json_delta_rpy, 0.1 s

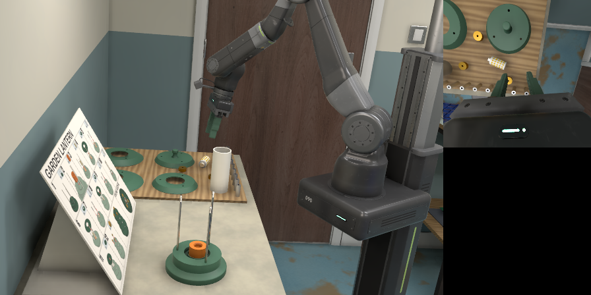R 257 -472 924, 20 -7 -98, -34 -94 0, 41. Base. Camera 1223 917 1478, -56 -76 -34, -82 56 9

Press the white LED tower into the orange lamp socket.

{"arm": {"position": {"x": 6.5, "y": 6.1, "z": -2.2}, "rotation": {"roll": -0.6, "pitch": -1.7, "yaw": 6.7}}}
